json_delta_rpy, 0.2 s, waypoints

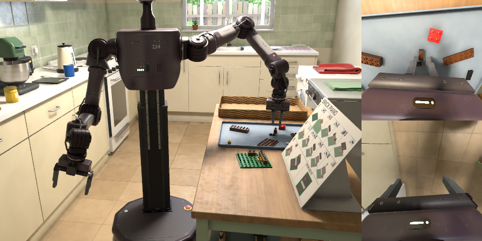R 528 -302 -16, -1 -27 -96, 8 96 -27, 110. L 105 627 56, 0 0 -100, 38 93 0, 23. Base. Camera 1653 50 623, -94 6 -33, 6 100 -2

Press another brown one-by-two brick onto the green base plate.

{"right": {"position": {"x": -0.1, "y": -0.1, "z": 0.1}, "rotation": {"roll": 0.1, "pitch": 0.0, "yaw": 0.0}}, "left": {"position": {"x": -3.5, "y": 2.6, "z": 0.1}, "rotation": {"roll": 0.2, "pitch": 0.3, "yaw": 1.2}}, "base": {"forward": 0.0, "left": 0.2, "turn_left": 0.0}}
